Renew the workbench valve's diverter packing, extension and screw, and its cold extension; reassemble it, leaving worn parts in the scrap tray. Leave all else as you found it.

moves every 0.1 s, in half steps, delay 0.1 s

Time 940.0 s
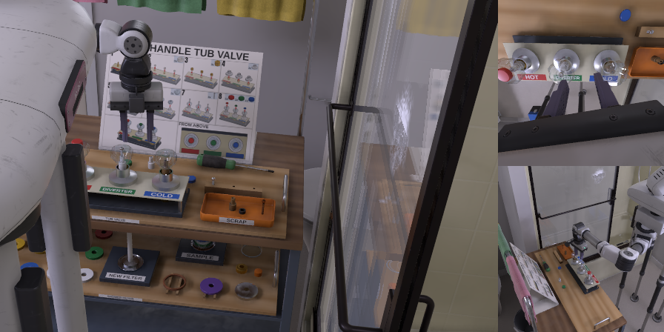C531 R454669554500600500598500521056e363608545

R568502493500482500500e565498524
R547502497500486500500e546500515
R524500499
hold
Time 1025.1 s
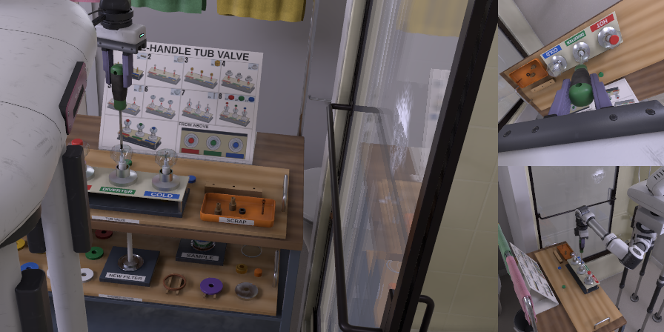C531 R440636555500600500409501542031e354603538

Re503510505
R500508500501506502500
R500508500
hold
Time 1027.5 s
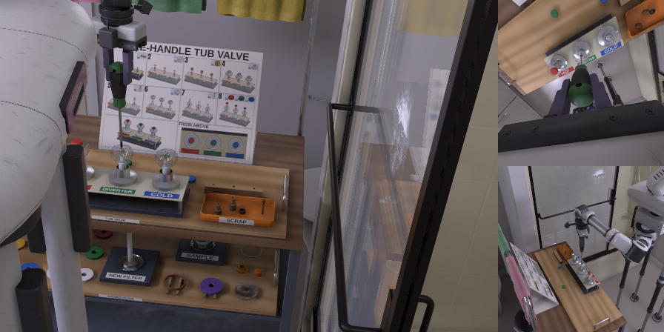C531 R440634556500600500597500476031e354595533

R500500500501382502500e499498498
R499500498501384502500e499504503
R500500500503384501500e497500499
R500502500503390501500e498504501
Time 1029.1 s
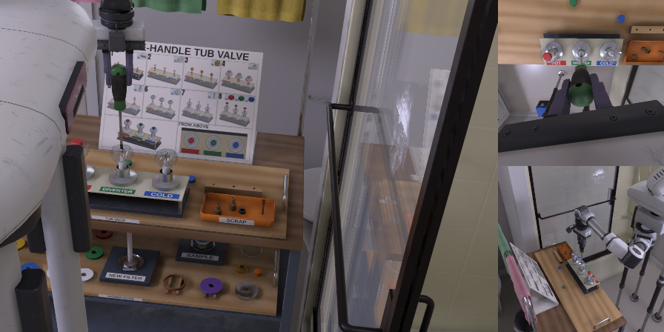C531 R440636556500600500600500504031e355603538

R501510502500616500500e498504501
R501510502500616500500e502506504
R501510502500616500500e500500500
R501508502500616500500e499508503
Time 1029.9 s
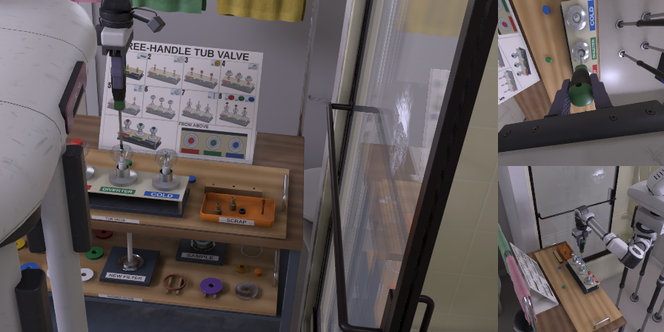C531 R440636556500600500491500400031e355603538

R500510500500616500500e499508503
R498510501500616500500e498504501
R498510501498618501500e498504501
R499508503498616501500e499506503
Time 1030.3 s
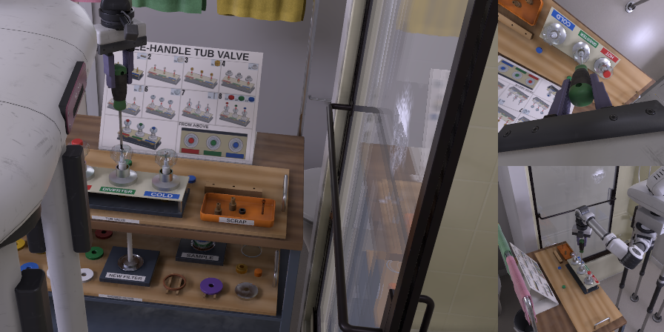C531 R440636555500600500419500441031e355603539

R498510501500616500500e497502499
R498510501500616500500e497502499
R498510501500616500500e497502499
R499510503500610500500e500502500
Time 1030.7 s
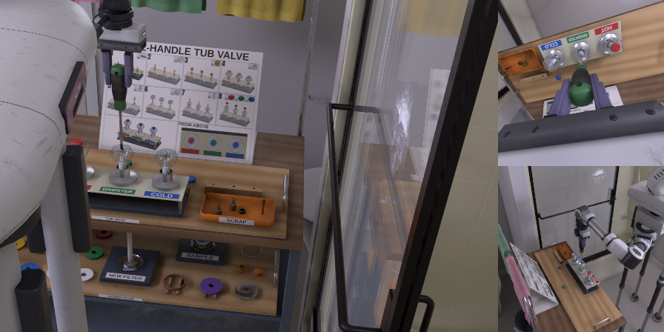C531 R440636555500600500403500522031e354604538

R499510503500570500500
hold
R501510502501506502500
hold
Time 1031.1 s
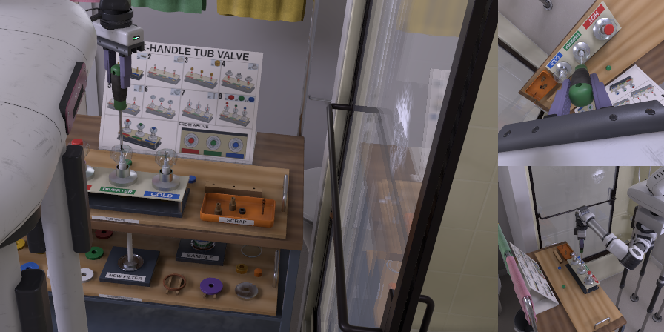C531 R440636555500600500420501559031e354604539

hold
R498496501500496500500
R498486501500486500500
R500486500501446502500e497462481
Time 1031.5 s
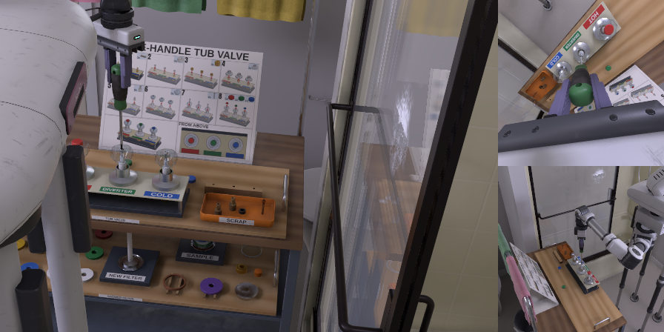C531 R440635556500600500418500558031e355604539

R502494499501406502500e495446471
R503498501502388499500e495458476
R501500502502384499500e497478486
R501502502500382500500e499498498
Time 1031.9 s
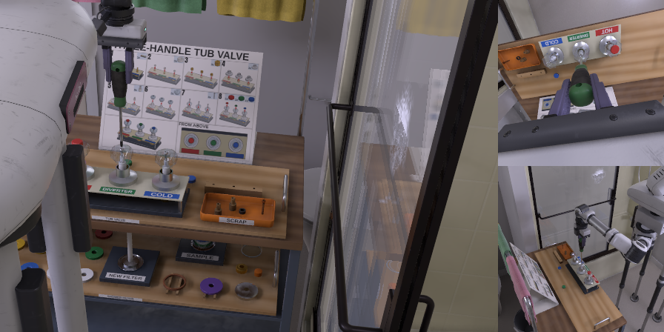C531 R440634556500600500400500494031e354595534

R500500500500382500500e501496497
R500500500500384500500e501494497
R500500500501384502500e501502502
R501502502501384502500e502506504
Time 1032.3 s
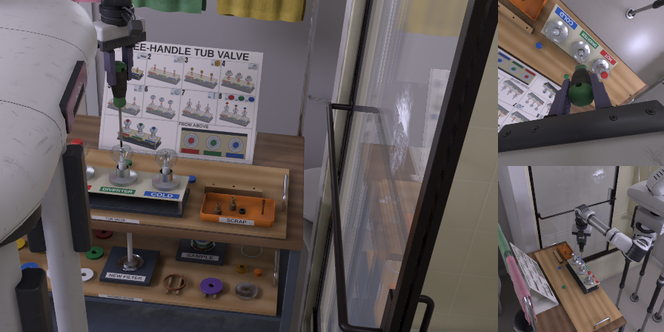C531 R440634556500600500450500413031e354594533

R501502502500384500500e499500498
R500500500500382500500e498502501
R498500501501382502500e500506504
R498500501501384502500e500500500
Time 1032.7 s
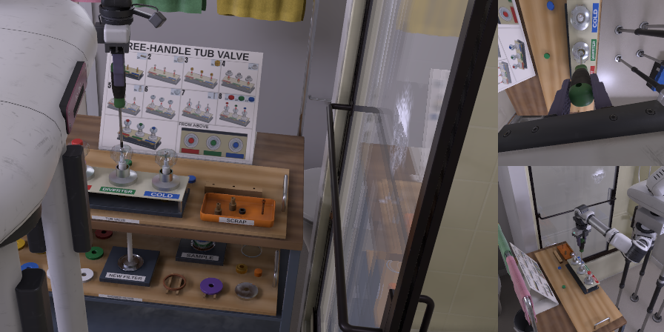C531 R440634556500600500524499403031e354594534

R500500500503384501500e499500498
R500500500503382501500e499504503
R498500501500382500500e498494496
R498500501500382500500e498494496
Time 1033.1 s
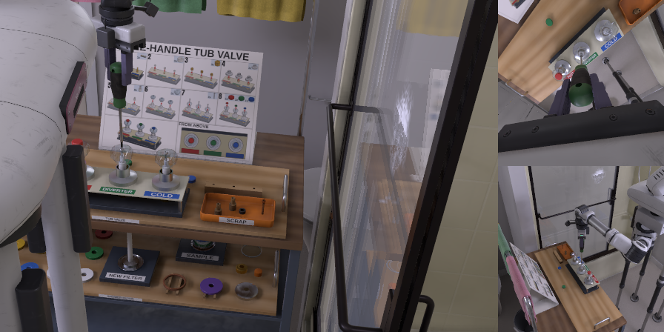C531 R440635556500600500590500456031e354595534

R499500498501382502500e500502500
R499502498501384502500e499500498
R500502500501384502500e500500500
R499500498500382500500e499504503
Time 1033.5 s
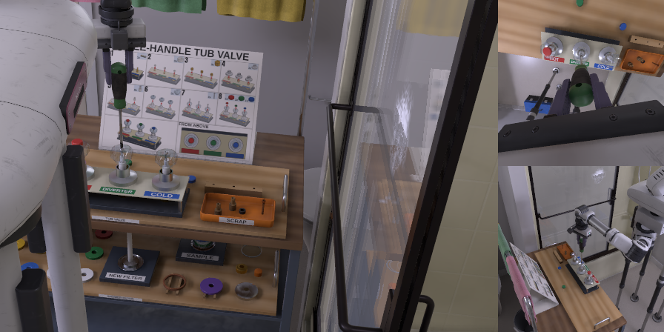C531 R439635556500600500592500540031e354594533

R499500498500390500500e498496496
R500502500500432500500
R500502500501476502500
R500504500
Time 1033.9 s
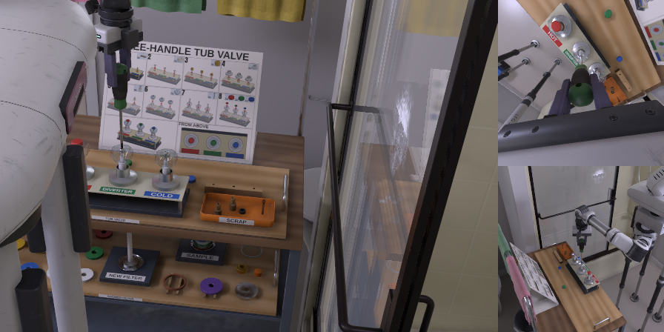C531 R439635556500600500550500586031e353594533

R500508500500506500500
R498510501500516500500
R498510501500532500500
R499508503500558500500
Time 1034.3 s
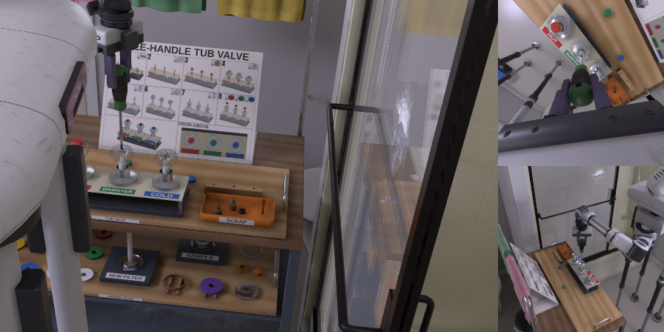C531 R439636556500600500560500580031e353595533

R499508503500582500500
R499508503500594500500e503536521
R501508502500596500500
R501508502500596500500e501522511
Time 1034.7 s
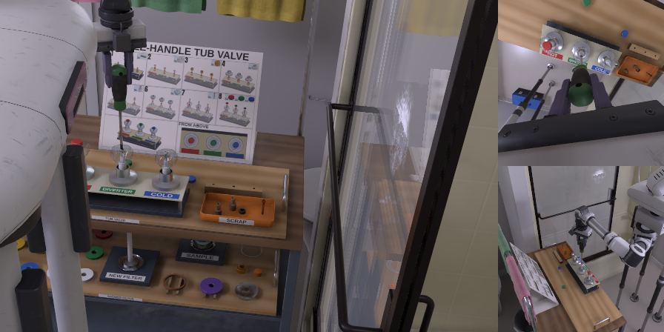C531 R439636556500600500593500536031e354600537

R501508502500598500500e500510504
R501508502500598500500e497502499
R501508502500596500500e499506503
R501508502500596500500e498502501
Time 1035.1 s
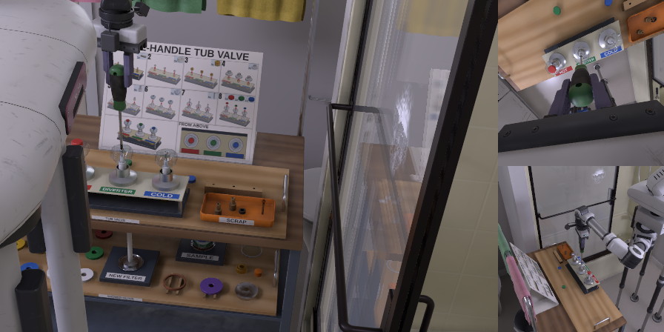C531 R440636556500600500591500458031e355603538

R501508502500590500500e497500499
R499508503500558500500e497502499
hold
hold
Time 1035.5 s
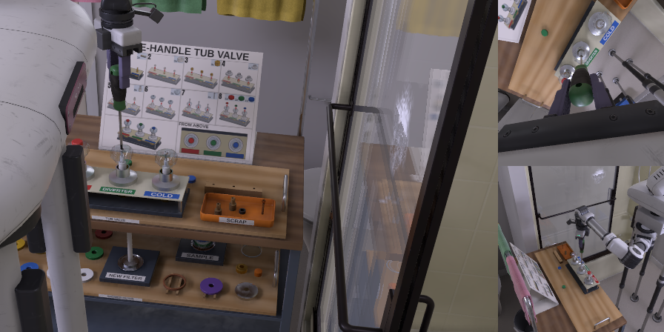C531 R440636556500600500565500424031e355603538

hold
R500508500500520500500
R500508500500540500500
R501508502500546500500e499498498
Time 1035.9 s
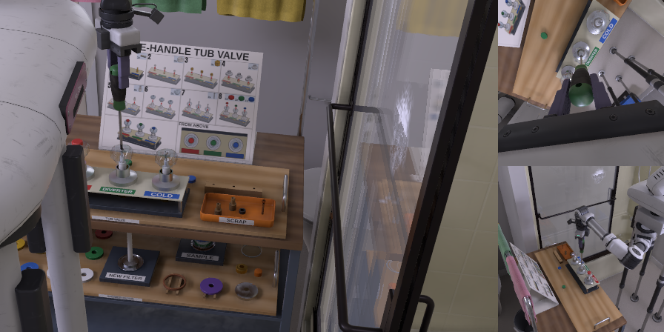C531 R440636556500600500558500418031e355604539

R501508502500546500500e496488493
R498508501500546500500
R498508501500546500500
R501508502500536500500e500510504
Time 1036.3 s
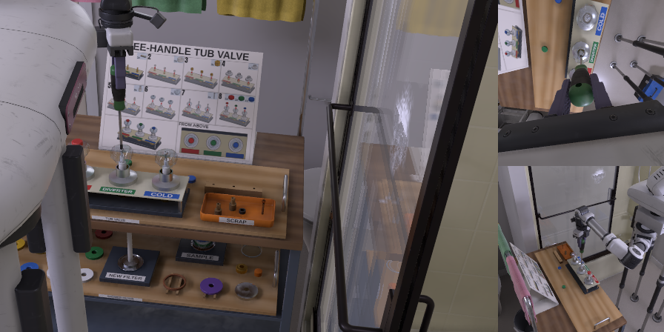C531 R440636556500600500524500403031e355604539

R501508502500524500500e499496498
R501508502501516502500e497490495
R499508503500516500500e496490493
R501500502500498500500e501502502
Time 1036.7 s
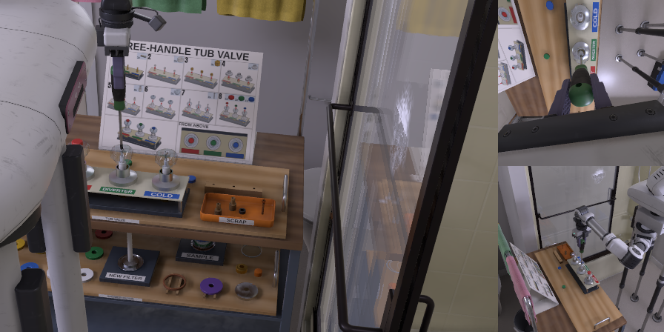C531 R440636556500600500511500401031e355603538

hold
hold
hold
hold
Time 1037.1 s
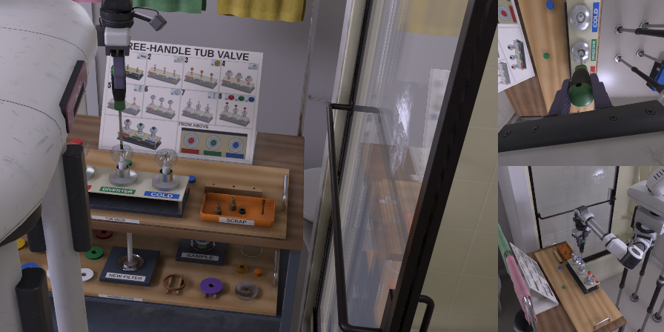C531 R440636556500600499513499401031e355603539

R498502501500506500500
R500504500500512500500
R500506500500514500500
R500506500500514500500
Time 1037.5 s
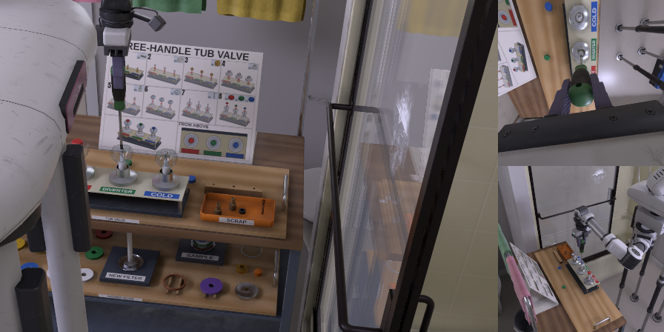C531 R440636556500600500507500400031e355604539

R500506500500514500500e496500497
R500506500500514500500e495492494
R500506500500512500500
R501506502500508500500e496496497
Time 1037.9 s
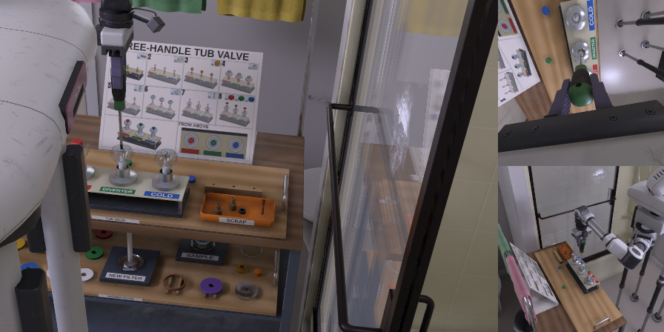C531 R440636556500600500498500400031e355603539

R501506502500506500500e498496496
R500506500500506500500e496496495
R500506500500506500500e496498497
R500506500500506500500e496498497
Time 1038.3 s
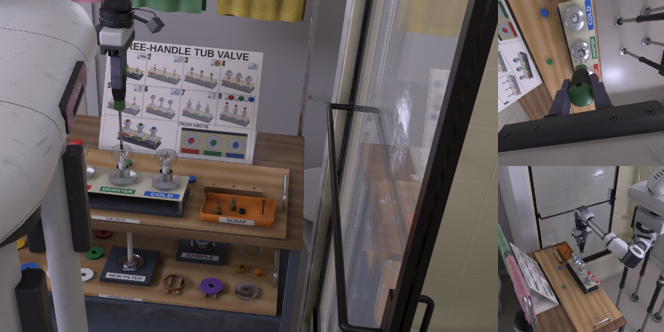C531 R440636556500600500494500400031e355602538

R500506500500506500500
R500506500500506500500
R501506502500506500500
R501506502500506500500
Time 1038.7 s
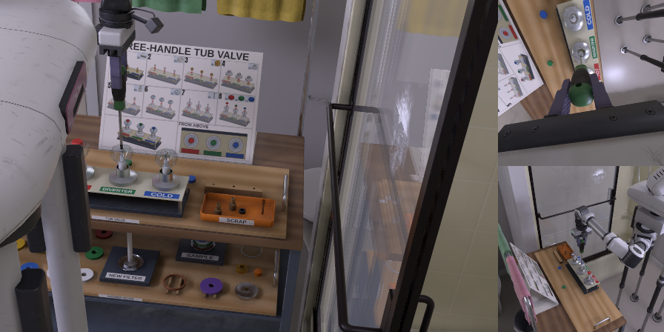C531 R440636556500600500491500400031e354602538

R500506500500506500500
R500506500502506499500
R500506500500506500500
R501506502500506500500
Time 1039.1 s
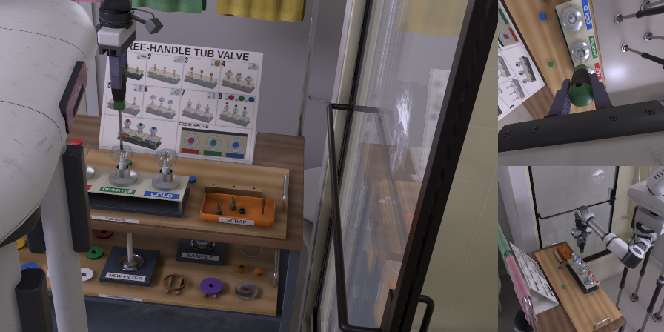C531 R440636556500600500487500401031e354602538

R501506502500506500500
R500506500500506500500
R500506500502506499500
R500506500500506500500
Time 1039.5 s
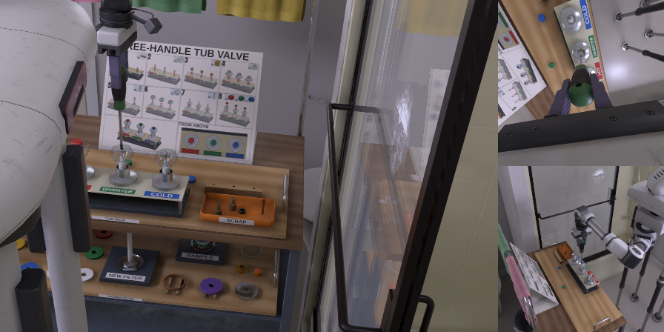C531 R440636556500600499484499401031e355603538

R501506502500510500500
R501506502500514500500
R500506500500516500500
R500500500500496500500
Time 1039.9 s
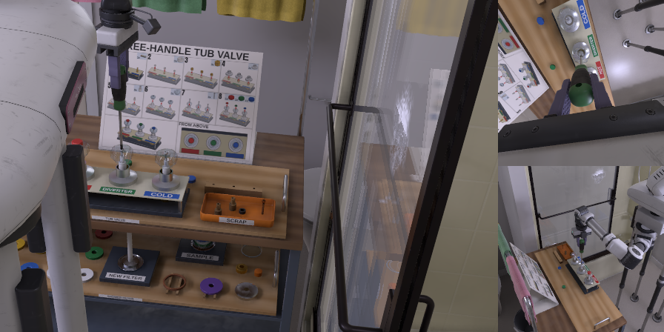C531 R440636556500600499477499403031e355604539

hold
hold
hold
hold
R500476500
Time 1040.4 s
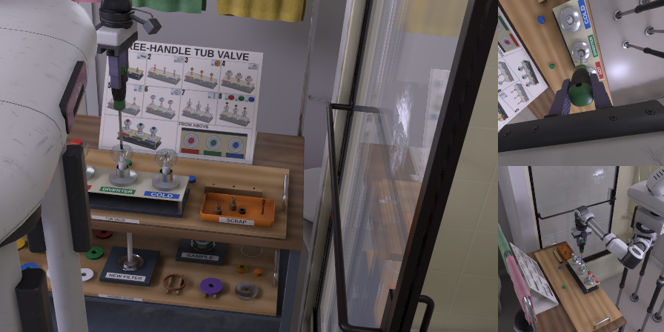C531 R440636556500600499481499402031e355603538

R502456499500498500500
R508448498500478500500
R516470497501454502500
R523488497501432502500
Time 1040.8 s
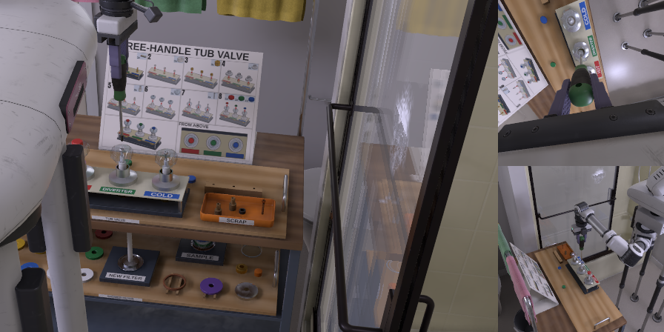C531 R441629556500600499487499401031e356599538

R528496497501420502500e519462488
R530500497502416499500e521484503
R530500497502416499500e522502514
R528502497500414500500e523500511
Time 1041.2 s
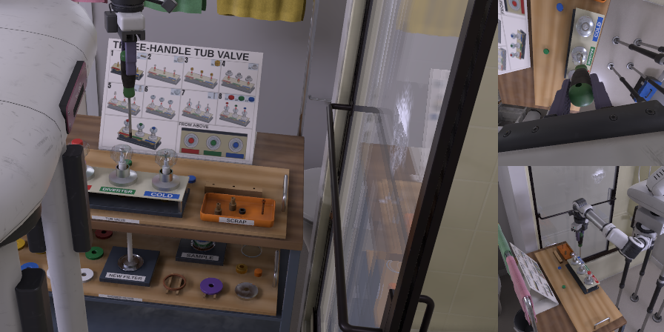C531 R446628555500600500542500409031e361592536

R528500497501414502500e524496508
R528498497501416502500e526494507
R530500497500416500500e527504514
R530502497500414500500e525508514
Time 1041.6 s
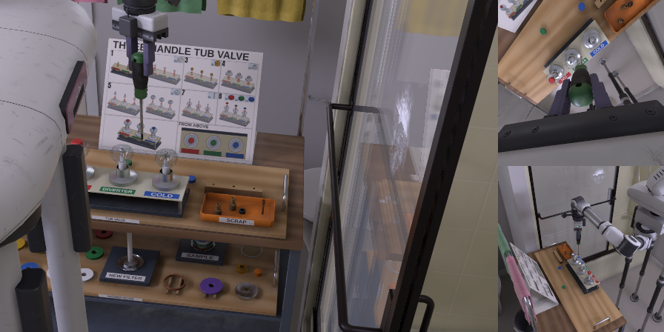C531 R452628554500600500587500451031e366591538

R528500497501414502500e526504512
R527500496501414502500e527498509
R529500495502416499500e524498508
R528500497502418499500e523498506
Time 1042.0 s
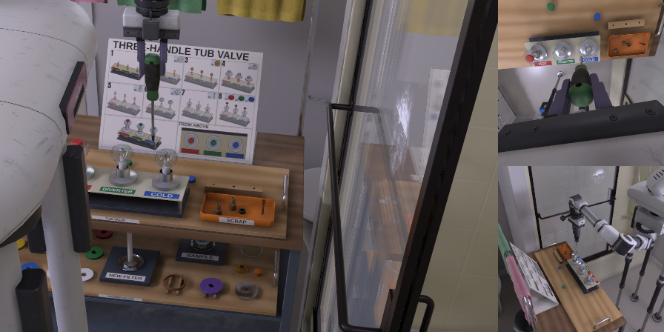C531 R458628554500600500599500513031e372592541

R526500498500424500500e524502508
R519500497500440500500e520498504
R513500498500458500500e513492498
R506500499500478500500
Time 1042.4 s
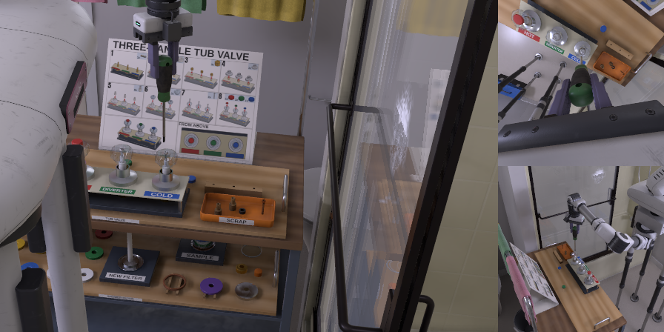C531 R464628553500600500578500563031e376592542

hold
hold
hold
hold
R501510502
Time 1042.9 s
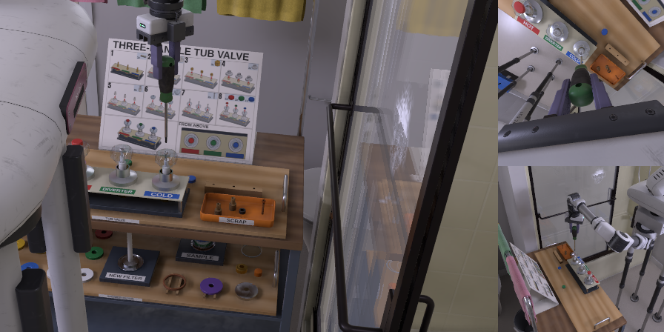C531 R465628553500600500571500570031e377591542

R499520503500498500500
R499524503
R498522501
R500520500
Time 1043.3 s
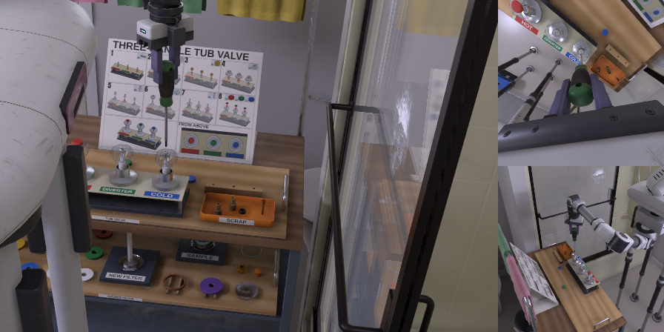C531 R465632553500600500571500570031e376592542

R500516500500502500500
R500512500500508500500
R500510500500520500500
R501510502500558500500
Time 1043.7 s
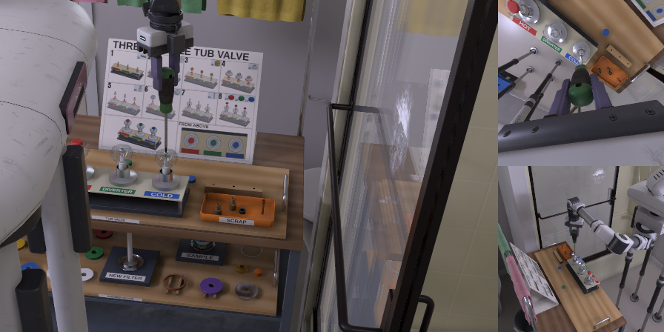C531 R465635553500600500573500569031e376594543

R501510502500594500500
R502508504500610500500
R501508502500614500500e510550524
R501508502500614500500e504528513
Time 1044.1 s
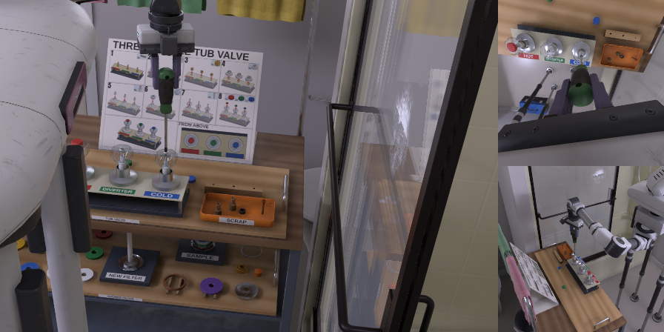C531 R465635553500600500599500517031e377600546

R501508502500614500500e501514506
R501508502500614500500e498504501
R501508502500614500500e501506502
R501508502500614500500e499498498
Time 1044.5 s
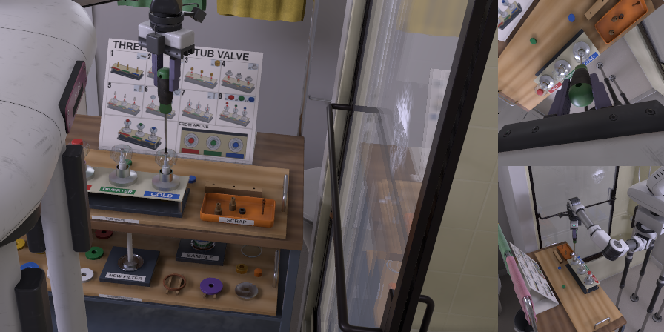C531 R465635553500600500571500430031e379604548

R501508502500616500500e501504502
R501508502500616500500e500500500
R503508501500614500500e501504502
R500508500500614500500e499496498
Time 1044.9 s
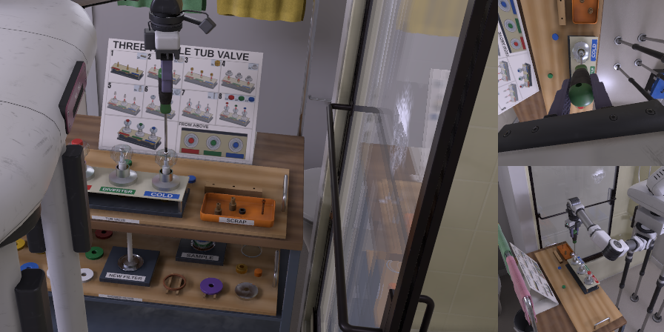C531 R465635553500600500505500400031e379603548

R500508500500614500500e501504502
R500508500500614500500e498502501
R500508500500616500500e501506502
R500508500498616501500e497500499
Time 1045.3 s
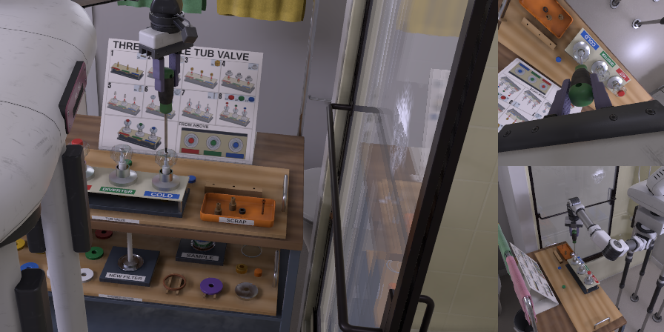C531 R465635553500600500422500438031e379604548

R500508500498614501500e501506502
R498508501500614500500e497500499
R498508501500614500500e499506503
R498508501500614500500e497498499
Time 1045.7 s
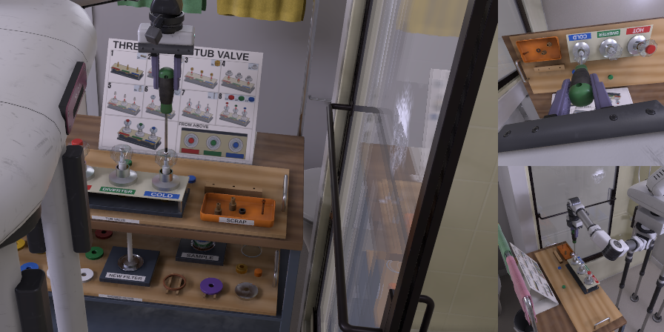C531 R465635553500600500400500507031e378603548

R498508501500608500500e500500500
R499508503500568500500
hold
R501508502501504502500
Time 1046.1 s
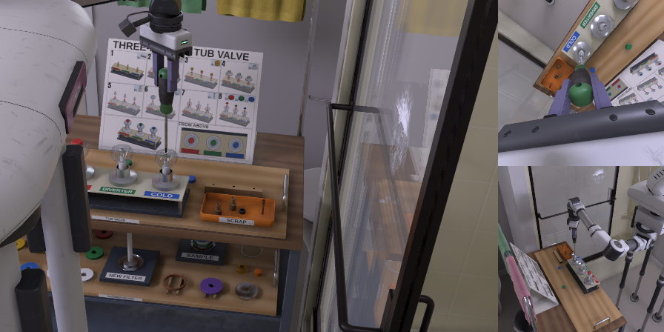C531 R465635553501600500428500570031e378604548

hold
R501506502
R499496503500496500500
R499486503500486500500
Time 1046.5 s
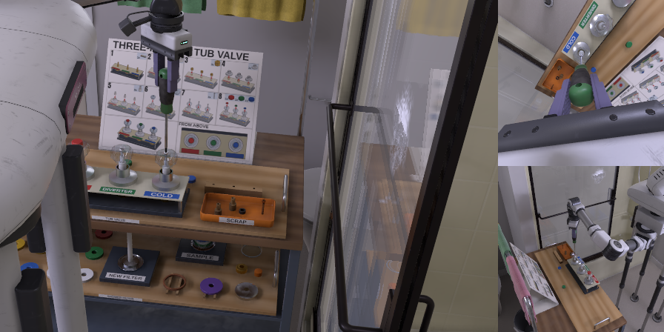C531 R465635553500600500429500571031e379604548

R500486500500446500500
R501492497501406502500
R502498499503388501500
R503500501502384499500
